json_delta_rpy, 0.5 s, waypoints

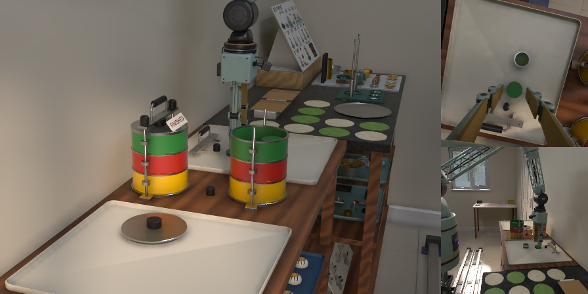R 737 74 63, 0 0 -100, -9 100 0, 67. Camera 265 1656 573, 30 -90 -31, -95 -32 2

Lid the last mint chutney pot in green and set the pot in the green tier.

{"arm": {"position": {"x": -0.2, "y": 0.5, "z": -31.1}}}
